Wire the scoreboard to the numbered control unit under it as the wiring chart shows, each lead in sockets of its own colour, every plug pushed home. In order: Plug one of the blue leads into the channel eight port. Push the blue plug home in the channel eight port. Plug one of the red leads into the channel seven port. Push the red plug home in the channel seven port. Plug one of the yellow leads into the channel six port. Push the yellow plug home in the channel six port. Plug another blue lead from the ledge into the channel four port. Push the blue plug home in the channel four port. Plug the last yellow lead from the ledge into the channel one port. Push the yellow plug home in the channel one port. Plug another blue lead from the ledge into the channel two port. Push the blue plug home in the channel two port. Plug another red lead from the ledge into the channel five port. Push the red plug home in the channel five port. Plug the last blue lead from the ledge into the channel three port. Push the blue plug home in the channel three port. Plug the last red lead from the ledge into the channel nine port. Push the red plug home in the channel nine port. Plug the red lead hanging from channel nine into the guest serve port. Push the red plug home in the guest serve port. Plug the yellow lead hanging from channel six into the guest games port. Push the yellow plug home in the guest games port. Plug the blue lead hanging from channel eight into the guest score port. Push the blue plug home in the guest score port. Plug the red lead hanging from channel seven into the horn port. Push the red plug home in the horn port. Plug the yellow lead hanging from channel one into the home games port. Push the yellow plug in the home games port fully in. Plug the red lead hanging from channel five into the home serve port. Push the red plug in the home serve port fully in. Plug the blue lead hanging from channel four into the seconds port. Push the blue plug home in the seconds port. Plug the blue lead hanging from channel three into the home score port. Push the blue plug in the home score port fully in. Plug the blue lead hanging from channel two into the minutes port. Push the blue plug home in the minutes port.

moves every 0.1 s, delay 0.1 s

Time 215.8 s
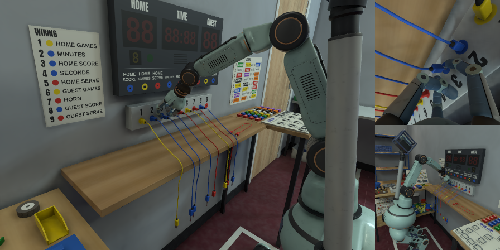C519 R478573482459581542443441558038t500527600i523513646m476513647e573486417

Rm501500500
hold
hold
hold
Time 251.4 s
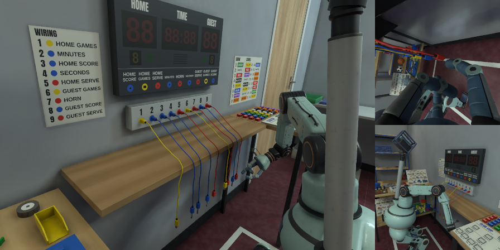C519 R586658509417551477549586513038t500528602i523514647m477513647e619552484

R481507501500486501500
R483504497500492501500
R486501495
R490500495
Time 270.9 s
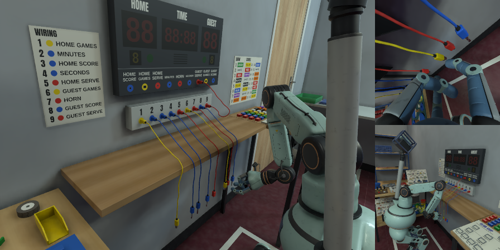C519 R566656477424551540546586477039t500529602i523513647m477513646e600544483

hold
R498501501500504501500
R495503501500510503500
R491506502500516505500
R489507503501521507500
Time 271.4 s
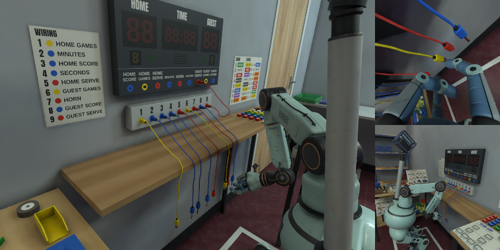C519 R564657478427549547541587472039t500529602i523513647m477513646e597547483

R489505504501519506500
R489504506501514504500
R489502509501508502500
R490500509
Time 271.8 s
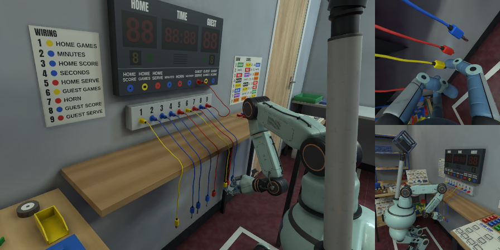C519 R560660481436544564527590465039t500529602i523513647m477513646e580558481

R492500508
R495500505
hold
hold
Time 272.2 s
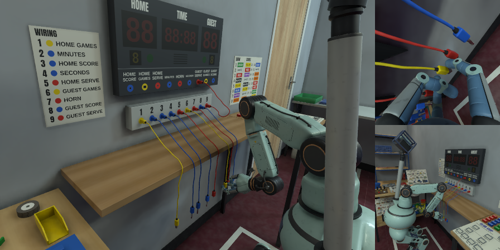C519 R557659484437543565527590465039t500529602i523513647m477513646e575556480

R500500500
hold
Ri492496500m508496500
Ri491495499m509495499
Ri490495498m510495498
Ri489494497m510495497
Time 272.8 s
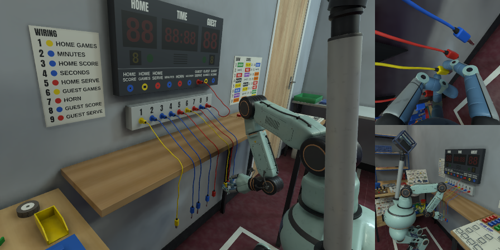C519 R557659484437543565527590465029t500529602i517510646m483509646e575556479

Ri490494497m510495497
Ri489494496m510495497
Ri489495495m511496496
Ri489497495m512498496
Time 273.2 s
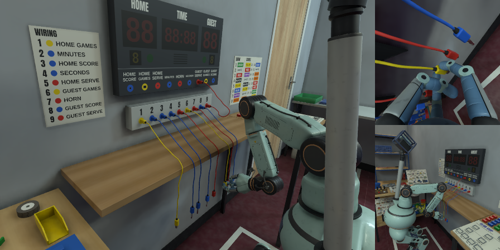C519 R557659484437543565527590465022t500529602i513504646m487505646e575556479

hold
hold
Rt500499499
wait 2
R502496498
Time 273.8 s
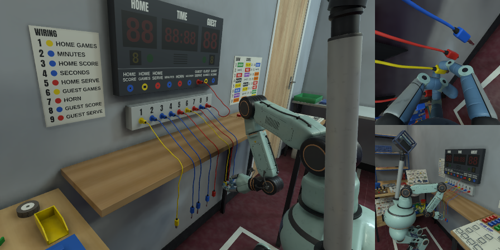C519 R557659484437543565527590465021t500528601i514504646m487504646e575556479

R505492496
R509485495500497499500
R512480497500493498500
R515474500499489496500
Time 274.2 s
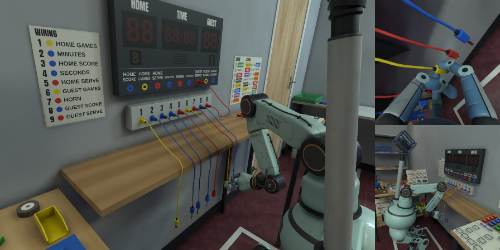C519 R559656482437544564528590466021t500528601i514504646m487504646e578553480

R516469504498484493500
R517466508497478491500
R517466511497475490500
R518466514497473489500
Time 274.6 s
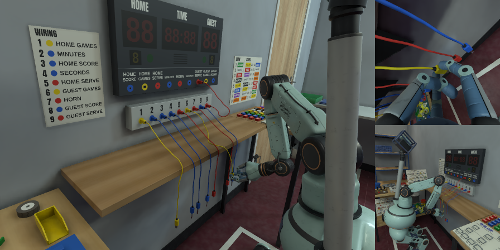C519 R565643483428551547542586471021t500528601i514504646m487504646e597529476

R518467516497473488500
R518467516497472487500
R517466516498472487500
R516463516499473486500
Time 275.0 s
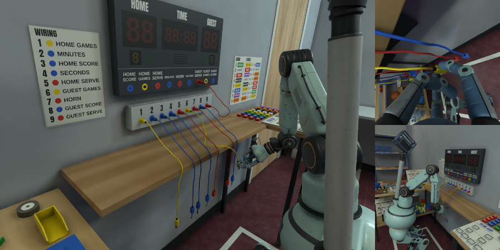C519 R572630488425564516563577489021t500528601i514503646m487504646e604506461

R513461513500474484500
R506456508502477482500
R498450503503481481500
R488444496505486479500
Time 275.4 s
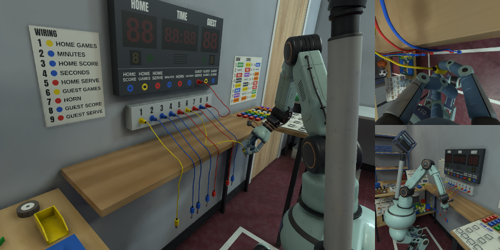C519 R578613492440579490578561515021t500527601i514503646m487504646e600494448

R481439490506490477500
R476438486507494477500
R474436485508495477500
R473437483509496478500
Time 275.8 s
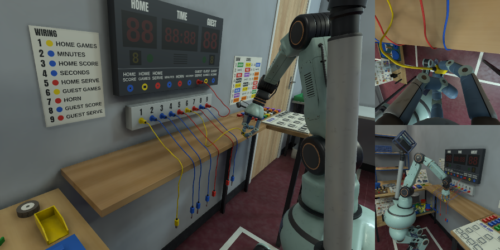C519 R572588489470595490589531532021t500528601i514503646m487504646e593482422

R472437484510496478500
R473440489510494478500
R475447495510491480500
R477457505510486482500
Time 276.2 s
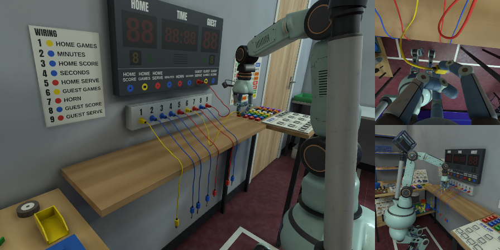C519 R561562483504600503591495541021t500528601i514503646m487504646e595478405

R478464514510481484500
R480473525509476487500
R481480534510472488500
R483484538511470490500
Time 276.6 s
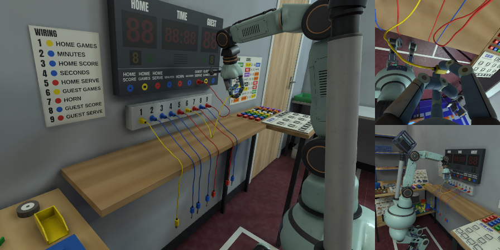C519 R552545489524595522572468561021t500528601i514503646m487504646e592478408

R484485538511469491500
R487487537510468493500
R489490535508469496500
R492492531505470498500
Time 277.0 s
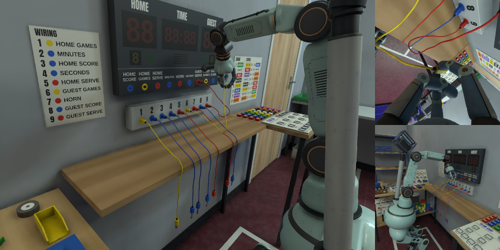C519 R546538506520586547534449579021t500528601i514503646m487504646e590479411

R494495527502471499500
R496499523498473499500
R498501521495473499500
R499501521494473500500
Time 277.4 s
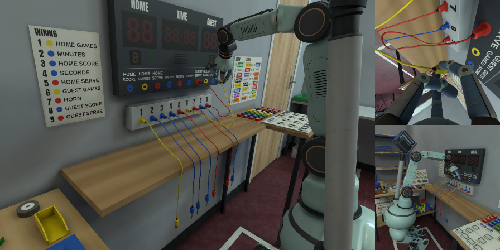C519 R542535518500585553498447585021t500527601i514503646m487504646e590480412

R499500521494473499500
R499500522494472497500
R497501523493472497500
R495502524494473497500
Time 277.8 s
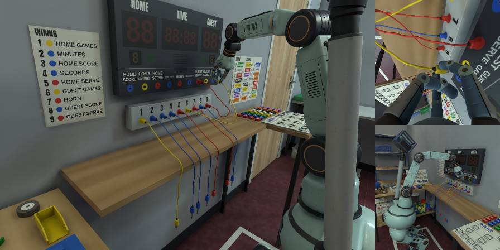C519 R541535527483589542463455581021t500528601i514503646m487504646e588483421

R493504522495477497500
R492504518496482497500
R493504515498488498500
R494503510
